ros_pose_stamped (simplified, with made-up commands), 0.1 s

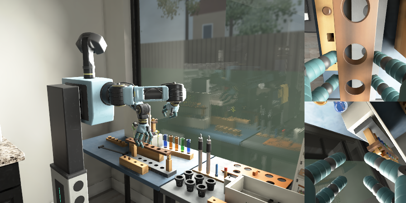R 597 -96 286, 30 64 -70, -66 67 33, 23, tips 19 -20 131, 19 19 131, -19 19 131, -19 -20 131. L 324 -133 150, 0 0 -100, 100 0 0, 38, tips 19 27 131, 19 -28 131, -19 -28 131, -19 27 130. Base. Camera -636 -1184 673, 69 70 -18, 71 -71 -2
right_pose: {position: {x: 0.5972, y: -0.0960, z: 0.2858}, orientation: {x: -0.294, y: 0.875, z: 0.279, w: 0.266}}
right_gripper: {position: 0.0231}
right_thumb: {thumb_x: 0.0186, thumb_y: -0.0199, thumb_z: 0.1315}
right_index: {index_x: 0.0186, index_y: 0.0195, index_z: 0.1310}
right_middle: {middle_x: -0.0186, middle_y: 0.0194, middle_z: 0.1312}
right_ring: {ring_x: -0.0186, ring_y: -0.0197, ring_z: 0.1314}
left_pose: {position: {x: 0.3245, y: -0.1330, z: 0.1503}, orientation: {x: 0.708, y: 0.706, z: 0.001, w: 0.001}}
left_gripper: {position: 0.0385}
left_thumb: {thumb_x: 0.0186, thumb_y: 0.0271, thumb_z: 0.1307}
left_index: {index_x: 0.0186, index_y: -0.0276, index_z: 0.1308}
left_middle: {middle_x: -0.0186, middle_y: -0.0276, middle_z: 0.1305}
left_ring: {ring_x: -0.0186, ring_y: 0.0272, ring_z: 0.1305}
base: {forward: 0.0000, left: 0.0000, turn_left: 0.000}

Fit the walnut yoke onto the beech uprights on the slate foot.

right_pose: {position: {x: 0.5972, y: -0.0960, z: 0.2857}, orientation: {x: -0.294, y: 0.875, z: 0.279, w: 0.266}}
right_gripper: {position: 0.0226}
right_thumb: {thumb_x: 0.0186, thumb_y: -0.0199, thumb_z: 0.1316}
right_index: {index_x: 0.0186, index_y: 0.0194, index_z: 0.1315}
right_middle: {middle_x: -0.0186, middle_y: 0.0200, middle_z: 0.1317}
left_pose: {position: {x: 0.3521, y: -0.1303, z: 0.1497}, orientation: {x: 0.708, y: 0.706, z: -0.005, w: 0.001}}
left_gripper: {position: 0.0232}
left_thumb: {thumb_x: 0.0186, thumb_y: 0.0159, thumb_z: 0.1283}
left_index: {index_x: 0.0186, index_y: -0.0096, index_z: 0.1258}
left_middle: {middle_x: -0.0186, middle_y: -0.0105, middle_z: 0.1256}
left_ring: {ring_x: -0.0186, ring_y: 0.0102, ring_z: 0.1255}
base: {forward: 0.0001, left: 0.0000, turn_left: 0.000}
